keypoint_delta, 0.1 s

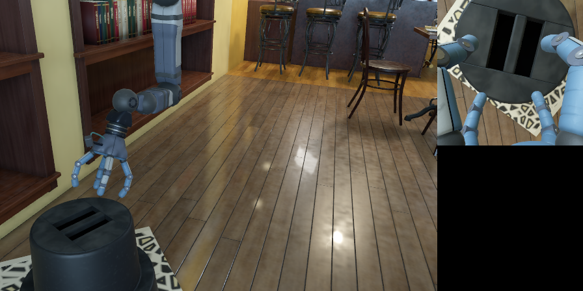R -305 533 879, -23 85 -47, -37 37 85, 106, tips 0 -61 147, 61 0 147, 0 61 147, -65 -1 146. Base. Camera 1023, 2 41 91, 100 -5 0

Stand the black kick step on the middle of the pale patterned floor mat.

R514496533506499497497501502t500499500i502500500m500502500r502501501 B500500500
